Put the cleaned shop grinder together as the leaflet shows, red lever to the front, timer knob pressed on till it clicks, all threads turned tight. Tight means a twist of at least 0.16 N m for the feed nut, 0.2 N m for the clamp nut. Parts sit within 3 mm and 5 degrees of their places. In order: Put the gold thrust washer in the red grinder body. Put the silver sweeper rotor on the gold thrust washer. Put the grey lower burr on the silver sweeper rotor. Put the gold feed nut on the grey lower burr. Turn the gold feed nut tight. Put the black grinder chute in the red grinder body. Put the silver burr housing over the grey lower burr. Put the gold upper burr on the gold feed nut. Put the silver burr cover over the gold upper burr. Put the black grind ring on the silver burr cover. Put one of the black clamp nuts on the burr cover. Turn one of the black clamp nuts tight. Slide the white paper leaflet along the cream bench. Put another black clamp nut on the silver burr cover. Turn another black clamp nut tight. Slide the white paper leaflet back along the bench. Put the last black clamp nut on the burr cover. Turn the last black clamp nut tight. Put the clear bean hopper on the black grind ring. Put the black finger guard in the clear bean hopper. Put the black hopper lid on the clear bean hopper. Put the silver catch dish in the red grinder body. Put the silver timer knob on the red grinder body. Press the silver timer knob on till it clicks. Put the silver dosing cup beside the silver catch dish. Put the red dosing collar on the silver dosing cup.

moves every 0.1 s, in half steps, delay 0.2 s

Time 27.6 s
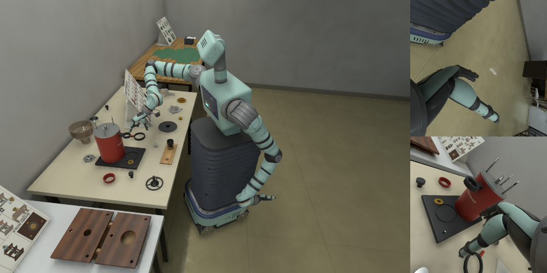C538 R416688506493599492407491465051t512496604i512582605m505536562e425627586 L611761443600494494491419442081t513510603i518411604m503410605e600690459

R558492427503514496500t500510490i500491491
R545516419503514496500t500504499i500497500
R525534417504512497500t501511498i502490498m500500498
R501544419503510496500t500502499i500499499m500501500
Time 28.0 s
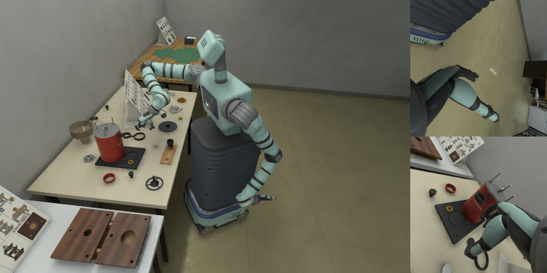C538 R428685492495600496404494474029t513510592i513568592m505536562e423626563 L611761443600494494491419442081t513510603i518411604m503410605e600690459

R474544426500510498500t500506498i501494497m500500499
R448540435500510498500t500497499i499503499m500500501
R430538450500510498500
R422540467500508498500
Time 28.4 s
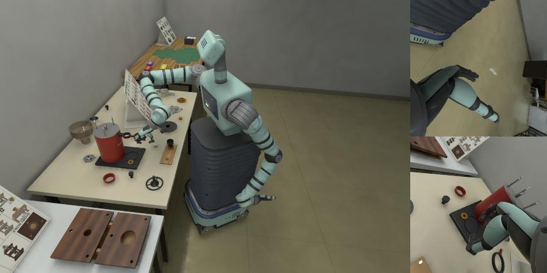C538 R426695474498600499402497483022t513515591i514563592m505536562e425634546 L611761443600494494491419442081t513510603i518411604m503410605e600690459

R424548492498508498500i500502500e507532495
R436556514498506500500
R462554515
R487546510498502502500
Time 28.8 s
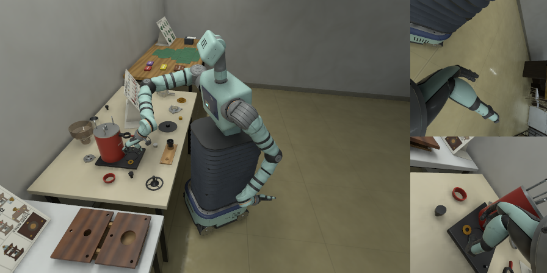C538 R410706468500600500401500490026t513513591i513566591m505536562e427642543 L611761443600494494491419442081t513510603i518411604m503410605e600690459

R497524506
hold
hold
hold
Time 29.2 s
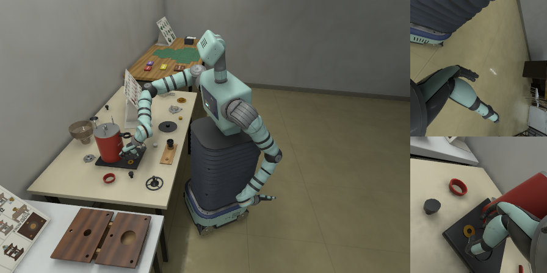C538 R407714469500600500400500491026t513512591i513566591m505536562e428646543 L611761443600494494491419442081t513510603i518411604m503410605e600690459

hold
hold
R499498504
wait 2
R502498502
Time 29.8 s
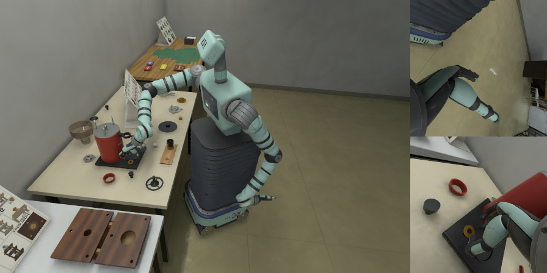C538 R407714470500600500400500491026t513512591i513566591m505536562e428646543 L611761443600494494491419442081t513510603i518411604m503410605e600690459

R501506504
R501516504
R500518502
R500516502
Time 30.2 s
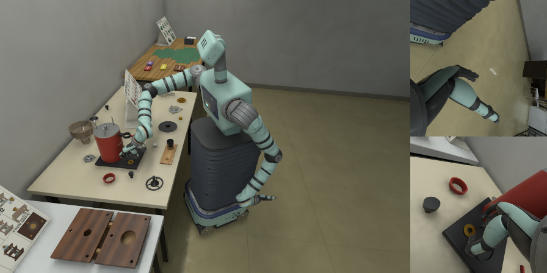C538 R407716470500600500400500491026t513512591i513566591m505536562e429647543 L611761443600494494491419442081t513510603i518411604m503410605e600690459

R502508502
hold
R502498502
hold
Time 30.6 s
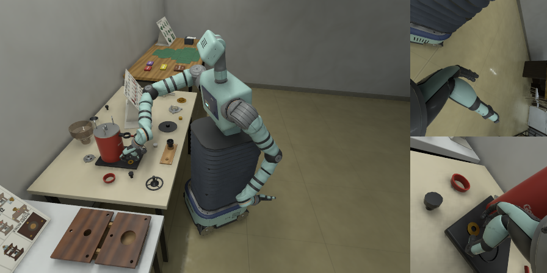C538 R407719470500600500400500491026t513512591i513566591m505536562e429649543 L611761443600494494491419442081t513510603i518411604m503410605e600690459

hold
R499508504
R499518506
R501516504
R502510502
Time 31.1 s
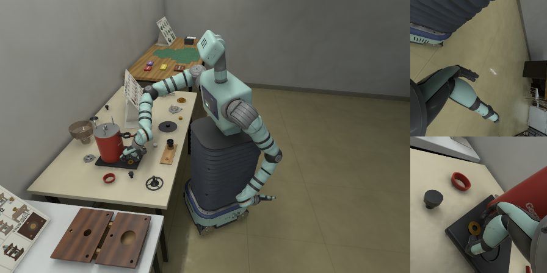C538 R406721471500600500400500491026t513512591i513566591m505536562e430650543 L611761443600494494491419442081t513510603i518411604m503410605e600690459

R502504502
hold
hold
Rt500505500i500495501
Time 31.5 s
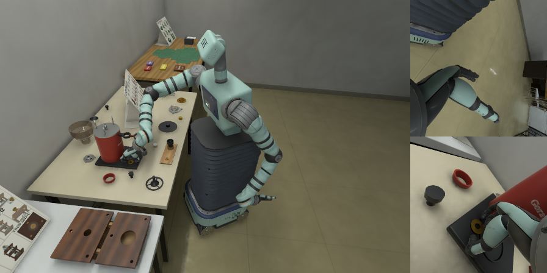C538 R407723471500600500400500491026t513513591i513566591m505536562e430651543 L611761443600494494491419442081t513510603i518411604m503410605e600690459

hold
hold
Ri501495500
Ri501495500
Rt500499500
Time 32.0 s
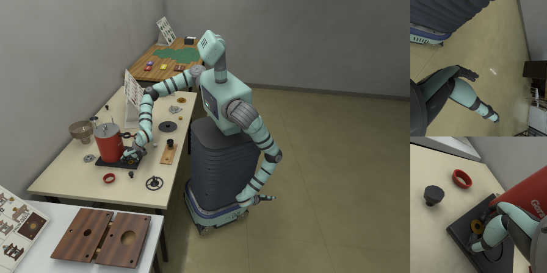C538 R406723471499600500400499491019t513517590i514562591m505536562e430651543 L611761443600494494491419442081t513510603i518411604m503410605e600690459

Rt500496500i500496501
Ri500496501
Ri500496501
Ri500496500
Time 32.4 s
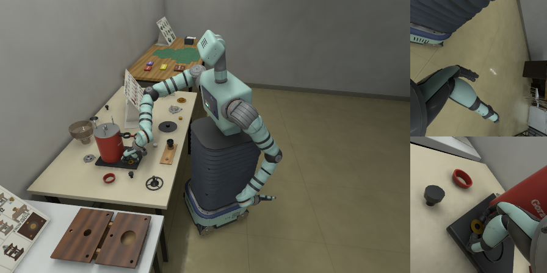C538 R406723471500600500400499491019t513515590i514557591m505536562e430651543 L611761443600494494491419442081t513510603i518411604m503410605e600690459

Ri500496500
Rt500499500i500498500
Rt500502500
Rt500504499i500498499m500500497
